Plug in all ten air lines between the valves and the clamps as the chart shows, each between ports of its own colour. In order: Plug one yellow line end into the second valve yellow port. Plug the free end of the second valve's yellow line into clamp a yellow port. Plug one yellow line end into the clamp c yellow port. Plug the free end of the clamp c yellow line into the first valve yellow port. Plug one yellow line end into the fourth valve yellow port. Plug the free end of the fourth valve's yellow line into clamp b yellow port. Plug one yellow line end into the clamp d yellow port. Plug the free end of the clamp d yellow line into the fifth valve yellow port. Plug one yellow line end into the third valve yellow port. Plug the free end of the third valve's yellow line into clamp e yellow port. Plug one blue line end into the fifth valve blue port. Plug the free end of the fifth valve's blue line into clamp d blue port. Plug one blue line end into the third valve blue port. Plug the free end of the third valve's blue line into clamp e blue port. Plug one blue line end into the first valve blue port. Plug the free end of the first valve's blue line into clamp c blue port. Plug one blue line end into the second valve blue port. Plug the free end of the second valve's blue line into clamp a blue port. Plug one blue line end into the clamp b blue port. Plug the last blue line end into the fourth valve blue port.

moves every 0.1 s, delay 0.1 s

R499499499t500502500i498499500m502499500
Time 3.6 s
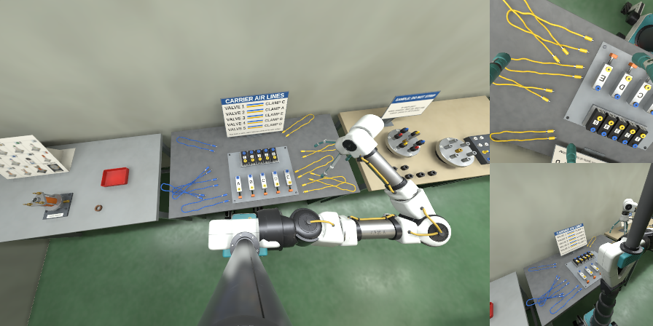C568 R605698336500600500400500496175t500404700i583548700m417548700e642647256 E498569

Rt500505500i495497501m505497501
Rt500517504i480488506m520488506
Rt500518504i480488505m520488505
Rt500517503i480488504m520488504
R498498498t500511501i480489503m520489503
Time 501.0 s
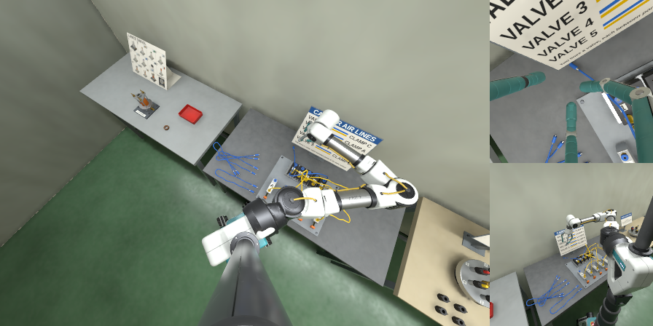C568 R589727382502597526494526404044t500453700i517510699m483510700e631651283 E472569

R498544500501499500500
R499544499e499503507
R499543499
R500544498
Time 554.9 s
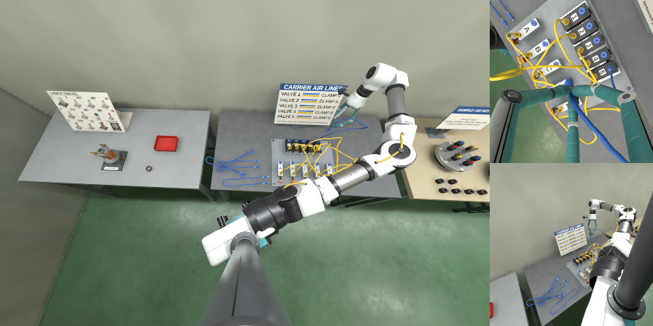C568 R625694385483597482585523547002t500492701i506504700m496505701e622629308 E472569

R548486461503487493500t500516494i483489493m515488493
R545494456503487493500t500514495i485491494m512489494
R540501453503488493500t500513495i487492495m511490494
R536505454503489494500
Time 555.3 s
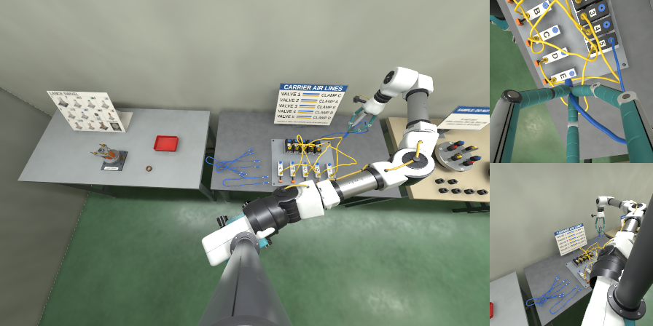C568 R642692371494599484578515561002t500492701i506504700m496505701e624621294 E472569

R528506461503491495500e506499466
R521505469502493496500e504501475
R512503481
R505501491500498499500t500514495i486491494m512490494
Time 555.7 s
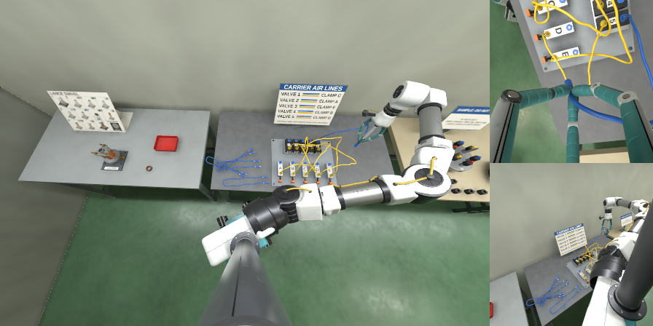C568 R650694361500599487573509568002t500492701i506504700m496505701e625620284 E472569

Rt500515494i484490493m514489493
Rt500516494i483489493m515488493
Rt500517493i482489492m516487491
Rt500519493i480488491m518487491
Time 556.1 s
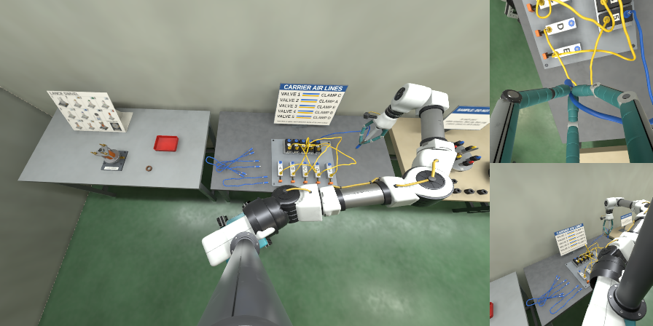C568 R652694359500599487572509568002t500492701i506504700m496505701e625620282 E472569

Rt500520492i479487490m519486490
R497499500t500521492i478486490m520485489
R497499501t500522491i476485489m522484488
hold
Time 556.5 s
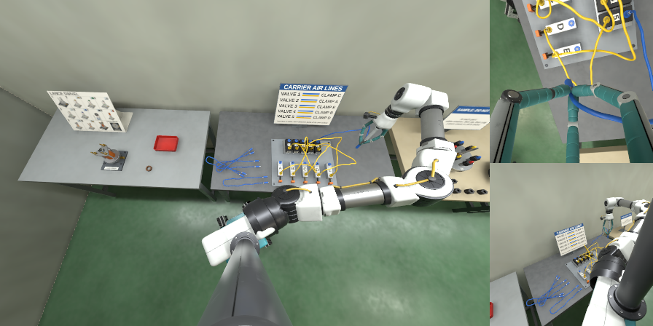C568 R651694360500599487572509568002t500492701i506504700m496505701e625620282 E472569

hold
Rt500521491i477486489m521485489
Rt500520492i479487490m519486490
Rt500519493i480488491m518487491
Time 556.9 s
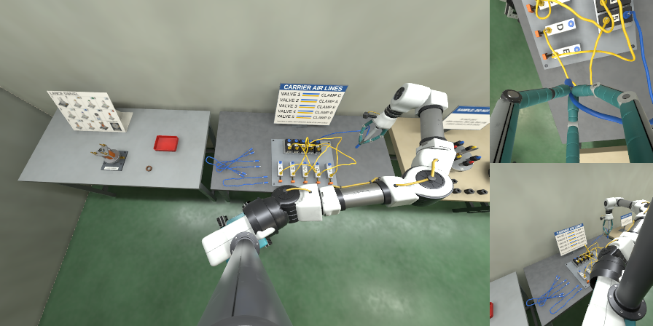C568 R651694360500599487572509568002t500492701i506504700m496505701e625620282 E472569

R498499500t500518493i481488492m517487491
R497508499501499500500
R495520499501498499500t500519492i479487490m519486490
R492535498501497498500t500520492
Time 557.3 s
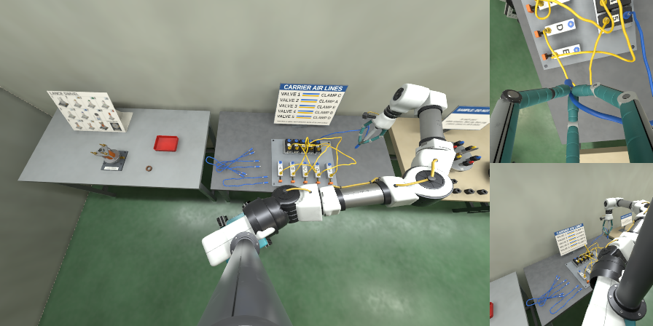C568 R651696360500599487572509569002t500492701i506504700m496505701e625620282 E472569

R488547498502495498500t500521492i477486490m520485489
R478552496503492497500t500522491i476485489m522484488
R467551493505489496500t500523491i475485488m523484488
R455540488506487494500t500524490i473484487m524483487
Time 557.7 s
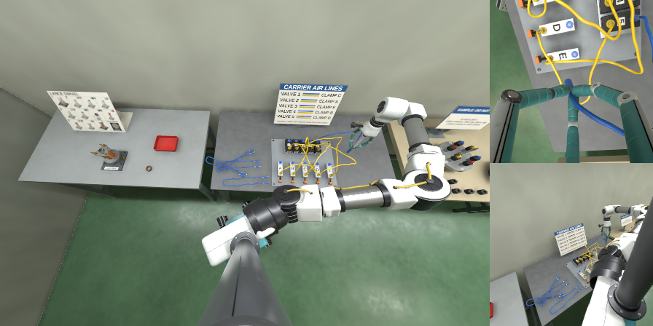C568 R646712359504599489567505574002t500492701i506504700m497505701e626623280 E472569

R449529486506486494500t500522491i476485489m522484488e501501480
R457527488505489496500t500518493i481488492m516487491
R471531492503492498500t500515494i484490493m514489493
R486538496t500517494i483489493m515488493
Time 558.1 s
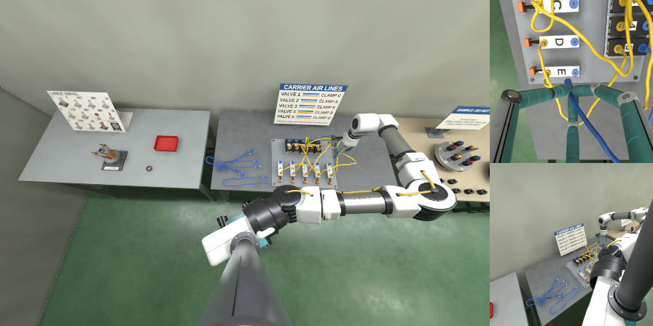C568 R632726356512599498555495583002t500492701i506504700m496505701e627623273 E472569

R494539499t500518493i481488492m517487491
R498539500t500519493i480488491m518487491
R498536500501500500500t500520492i479487490m519486490
R493531502t500521492i477486490m521485489
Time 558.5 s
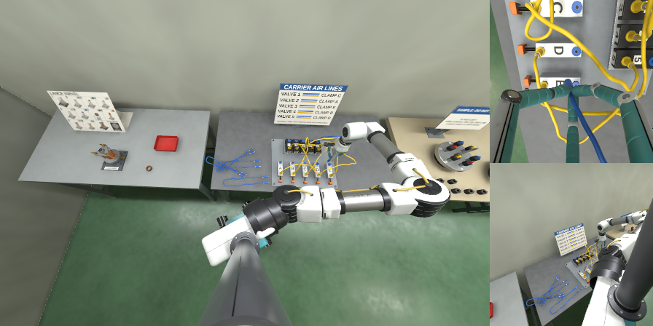C568 R630740356512599498554496584002t500492701i506504700m496505701e628626277 E472569

R487524504t500520492i479487490m519486490e503515515
R482517505t500518493i481488492m517487491e502513516
R481512505t500513495i487492495m511491494
R486507504
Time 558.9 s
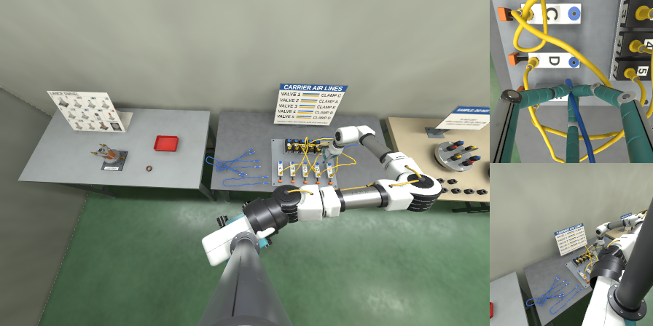C568 R625747357512599498554495584002t500492701i506504700m496505701e628629281 E472569

hold
Rt500514495i486491495m512490494
Ri486491494
Rt500515494i484490493m514489493
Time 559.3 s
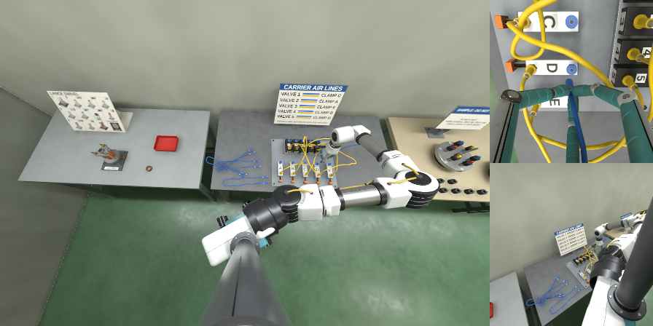C568 R624748358512599498554495584002t500492701i506504700m496505701e628630283 E472569

Rt500517494i483489493m515488493
Rt500518493i481488492m517487491
Rt500519493i480488491m518487491
Rt500520492i479487490m519486490
